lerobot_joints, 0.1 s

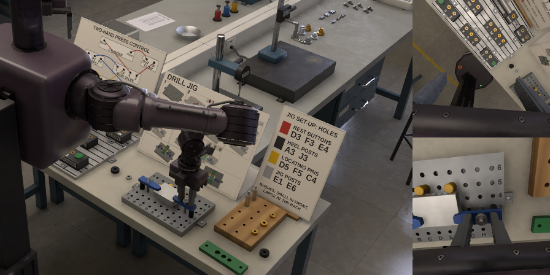R joints 87 64 -122 115 -59 -15 -38, 359 -286 77, 0 0 -100, -9 -100 0, 29. L joints 166 49 -136 123 -83 46 -172, 367 249 453, 0 0 -100, 64 -77 0, 110. Torso joints 873. Base. Camera -858 -992 1274, 73 39 -57, 52 -85 8
{"right_j1.pos": 87.5, "right_j2.pos": 64.5, "right_j3.pos": -121.7, "right_j4.pos": 114.8, "right_j5.pos": -58.9, "right_j6.pos": -14.6, "right_j7.pos": -38.3, "right_grip.pos": 26, "left_j1.pos": 165.9, "left_j2.pos": 48.6, "left_j3.pos": -135.9, "left_j4.pos": 123.4, "left_j5.pos": -83.5, "left_j6.pos": 45.7, "left_j7.pos": -172.4, "left_grip.pos": 100, "t1.pos": 873.3, "forward.pos": 0.0, "left.pos": 0.0, "turn_left.pos": 0.0}

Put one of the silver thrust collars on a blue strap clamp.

{"right_j1.pos": 87.5, "right_j2.pos": 64.5, "right_j3.pos": -121.7, "right_j4.pos": 114.8, "right_j5.pos": -58.9, "right_j6.pos": -14.6, "right_j7.pos": -38.3, "right_grip.pos": 31, "left_j1.pos": 166.0, "left_j2.pos": 48.6, "left_j3.pos": -135.9, "left_j4.pos": 123.5, "left_j5.pos": -83.5, "left_j6.pos": 45.7, "left_j7.pos": -172.4, "left_grip.pos": 100, "t1.pos": 873.3, "forward.pos": -0.2, "left.pos": 0.0, "turn_left.pos": 0.0}
